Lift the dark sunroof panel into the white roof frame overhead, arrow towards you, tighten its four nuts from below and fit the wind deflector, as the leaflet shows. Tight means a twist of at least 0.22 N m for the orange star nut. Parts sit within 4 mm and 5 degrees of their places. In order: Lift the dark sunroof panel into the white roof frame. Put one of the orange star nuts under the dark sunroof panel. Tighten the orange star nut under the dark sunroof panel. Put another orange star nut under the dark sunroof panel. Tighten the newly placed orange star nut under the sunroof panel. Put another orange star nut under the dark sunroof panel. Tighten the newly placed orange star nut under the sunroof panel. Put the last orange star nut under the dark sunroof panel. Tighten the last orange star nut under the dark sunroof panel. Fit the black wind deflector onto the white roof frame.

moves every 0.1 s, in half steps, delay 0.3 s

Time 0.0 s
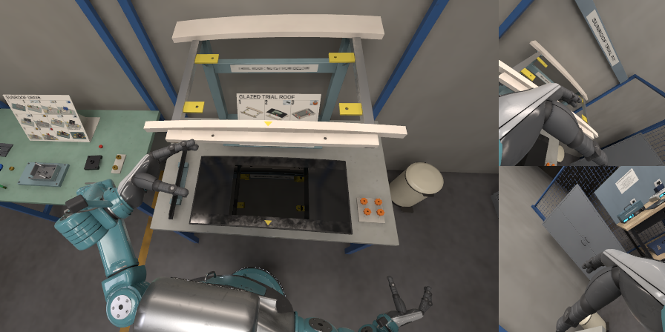C564 R618743250528513595596497473096t515488623i521606624m504606625e601676200 L461609302600493504502483402096t515512623i521394624m504394625e379663306

hold
R500506500 L500506500e487502494
R500518500e503516518 L500518502e474508488
R500530500e506528525 L500530502e469518484
R500532500e503530524 L500532502e476522487
R500520502e503520518 L500520500e482512488
R500506500e501506510
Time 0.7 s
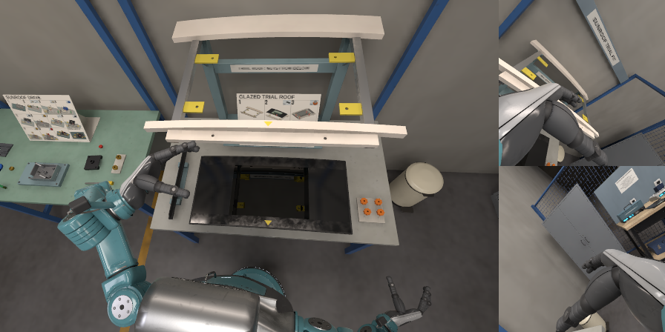C564 R618747250527513595596496473096t515488623i521606624m504606625e602679202 L461612303600493504503483402096t515512623i521394624m504394625e375665304

Re501502506 L497500496
hold
hold
hold
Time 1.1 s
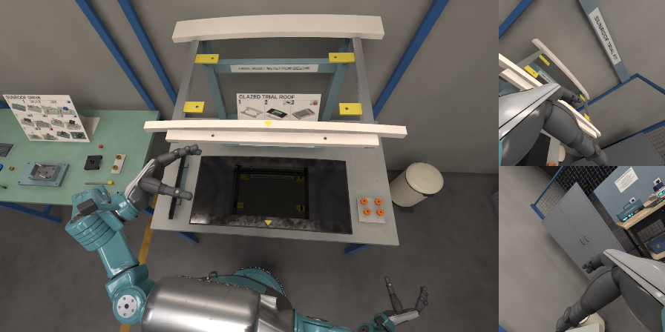C564 R618749250527513595596496473096t515488623i521606624m504606625e602682205 L461615302600493504503483402096t515512623i521394624m504394625e373666303

B501499501
B508494503
B519486508
B531478514
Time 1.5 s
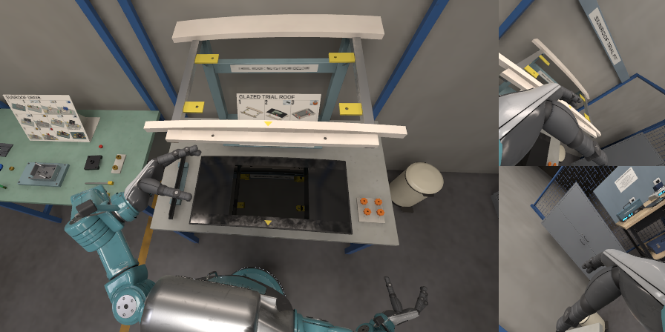C564 R618749251527513595596496473096t515488623i521606624m504606625e603682205 L461615302600493504503483402096t515512623i521394624m504394625e373666302

R507504507 B540472518
B545468520
B545467521
B541470519
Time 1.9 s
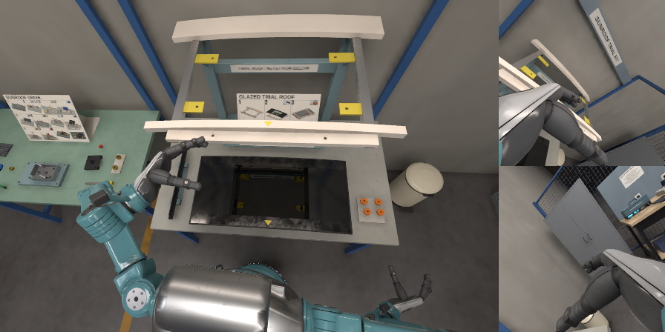C564 R628749267524513596597496476096t515488623i521606624m504606625e614682221 L469615312599493508506483402096t515512623i521394624m504394625e380666309

B534476515
B524483511
B511492506
hold
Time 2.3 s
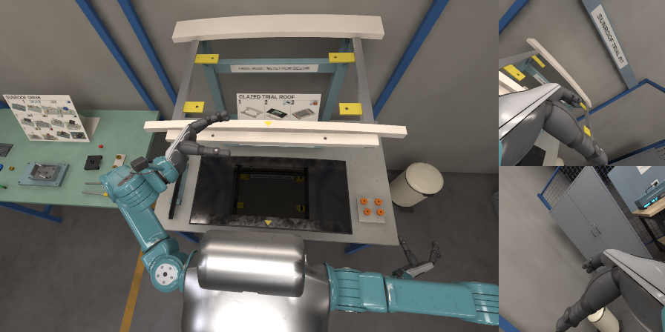C564 R641750292518513597598497482096t515488623i521606624m504606625e630682245 L480615329599494513512483402096t515512623i521394624m504394625e392666320

L494498490
hold
hold
hold
